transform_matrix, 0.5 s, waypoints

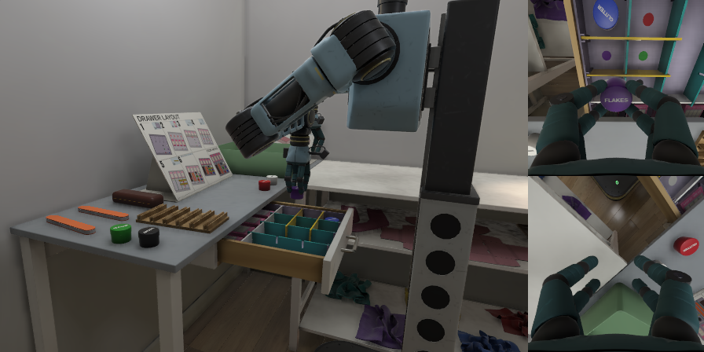R 342 -314 219, 0 0 -100, 66 75 0, 46, tips 19 -31 131, 19 32 131, -19 31 131, -19 -31 131. L 292 -75 129, 1 1 -100, -8 100 0, 23, tips 19 20 130, 19 -19 130, -19 -19 131, -19 20 131. Base. Camera -50 875 384, 42 -88 -21, -90 -44 2
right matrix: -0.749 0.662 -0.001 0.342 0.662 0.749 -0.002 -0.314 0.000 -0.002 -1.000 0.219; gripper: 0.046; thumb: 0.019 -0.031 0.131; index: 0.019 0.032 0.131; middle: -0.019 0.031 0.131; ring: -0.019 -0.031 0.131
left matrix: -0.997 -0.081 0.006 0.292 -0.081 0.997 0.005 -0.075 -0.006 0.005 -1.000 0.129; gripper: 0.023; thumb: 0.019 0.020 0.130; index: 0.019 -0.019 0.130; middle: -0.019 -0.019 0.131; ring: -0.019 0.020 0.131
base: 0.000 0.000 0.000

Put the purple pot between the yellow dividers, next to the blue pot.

right matrix: -0.749 0.662 -0.001 0.342 0.662 0.749 -0.001 -0.314 0.000 -0.001 -1.000 0.219; middle: -0.019 0.032 0.131; ring: -0.019 -0.032 0.131
left matrix: -0.997 -0.080 0.001 0.254 -0.080 0.997 0.001 -0.100 -0.001 0.001 -1.000 0.086; gripper: 0.008; thumb: 0.019 0.014 0.129; index: 0.019 -0.009 0.127; middle: -0.019 -0.009 0.127; ring: -0.019 0.009 0.127
